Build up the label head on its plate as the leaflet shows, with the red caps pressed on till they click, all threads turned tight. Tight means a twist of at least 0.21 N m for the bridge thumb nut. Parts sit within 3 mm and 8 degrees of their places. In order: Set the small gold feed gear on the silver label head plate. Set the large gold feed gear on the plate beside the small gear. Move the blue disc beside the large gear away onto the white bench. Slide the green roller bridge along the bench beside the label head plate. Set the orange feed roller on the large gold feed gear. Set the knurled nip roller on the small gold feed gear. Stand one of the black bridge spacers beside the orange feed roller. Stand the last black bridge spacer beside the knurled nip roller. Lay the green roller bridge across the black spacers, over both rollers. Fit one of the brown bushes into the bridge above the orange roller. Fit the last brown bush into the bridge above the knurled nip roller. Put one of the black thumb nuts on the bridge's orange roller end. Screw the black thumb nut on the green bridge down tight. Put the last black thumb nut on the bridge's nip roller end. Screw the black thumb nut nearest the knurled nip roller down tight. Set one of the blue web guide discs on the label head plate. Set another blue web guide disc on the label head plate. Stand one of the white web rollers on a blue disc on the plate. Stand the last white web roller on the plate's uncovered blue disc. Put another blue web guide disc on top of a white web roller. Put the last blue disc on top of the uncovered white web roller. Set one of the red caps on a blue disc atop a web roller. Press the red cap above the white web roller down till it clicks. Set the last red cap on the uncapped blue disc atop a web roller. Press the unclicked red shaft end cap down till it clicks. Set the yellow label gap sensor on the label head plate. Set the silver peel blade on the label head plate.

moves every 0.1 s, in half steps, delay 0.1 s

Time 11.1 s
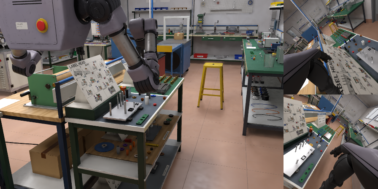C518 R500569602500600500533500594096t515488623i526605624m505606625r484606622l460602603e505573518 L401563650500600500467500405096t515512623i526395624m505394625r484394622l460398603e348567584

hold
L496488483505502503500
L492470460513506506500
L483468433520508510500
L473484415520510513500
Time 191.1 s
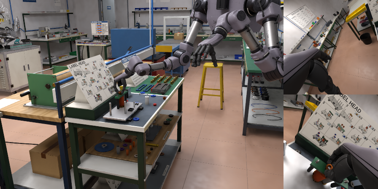C518 R463627660496600502406496533016t517530624i522561625m505560624r488543556l472540551e565576679 L571561543497598479590512542096t515512623i526395624m505394625r484394622l460398603e654571550

R503502502
R502496504498496499500
R501498503500484500500
R499502502500472500500
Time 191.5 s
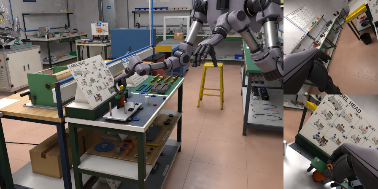C518 R463626660497600501405496532016t516530624i522561625m505561625r488543556l472540551e565577680 L571561543497598479590512542096t515512623i526395624m505394625r484394622l460398603e654571550

R500502500500480500500
R503502499500494500500
R504504500500514500500
R505504503500530500500
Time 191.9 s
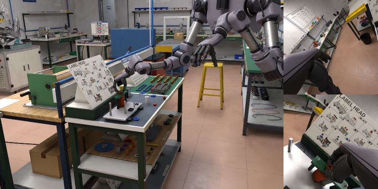C518 R463626660496600501402496520016t516530624i522561625m505561625r488543556l472540551e566577683 L571561543497598479590512542096t515512623i526395624m505394625r484394622l460398603e654571550

R502504504500538500500
R502506504501538498500
R501506503501524498500
R502508501501508498500
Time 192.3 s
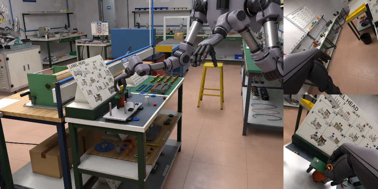C518 R463626660496600501409496542016t515531624i522562625m505561625r488543556l472540551e564576678 L571561543497598479590512542096t515512623i526395624m505394625r484394622l460398603e654571550

R503508502500486500500
R503508502500472500500
R505508503501478498500
Rt500520494
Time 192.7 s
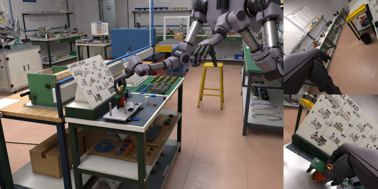C518 R463627660496600501407496536016t516530624i522562625m505561625r488543556l472540551e564576679 L571561543497598479590512542096t515512623i526395624m505394625r484394622l460398603e654571550

hold
R502508504
R502508504500500500500
hold
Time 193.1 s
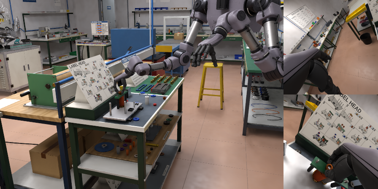C518 R463627660497600502406496533016t516530624i522562625m505561625r488543556l472540551e565576680 L571561543497598479590512542096t515512623i526395624m505394625r484394622l460398603e654571550

hold
R502502504
R502496504501498498500
R502498504500484500500
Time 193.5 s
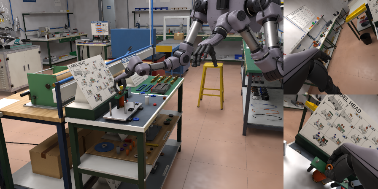C518 R463626660496600502406496533016t515530624i522561625m505561625r488543556l472540551e565577680 L571561543497598479590512542096t515512623i526395624m505394625r484394622l460398603e654571550

R502502501500472500500
R502504504500478500500
R501504506500494500500
R500504504500514500500
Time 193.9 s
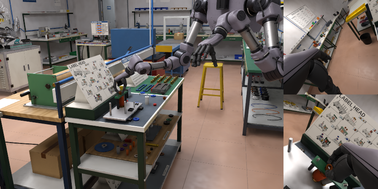C518 R463626660496600501402496520016t515530624i522561625m505562625r488543556l472540551e566577683 L571561543497598479590512542096t515512623i526395624m505394625r484394622l460398603e654571550

R500504504500530500500
R498504503501538498500
R499506502501536498500
R502506501500522500500
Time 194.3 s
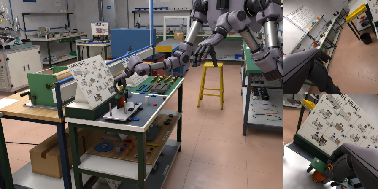C518 R463626660497600501408497539016t514530624i522561625m505561625r488543556l472540551e564576679 L571561543497598479590512542096t515512623i526395624m505394625r484394622l460398603e654571550

R503506502
R503508502500488500500
R502510504501474498500
R504508505501478498500
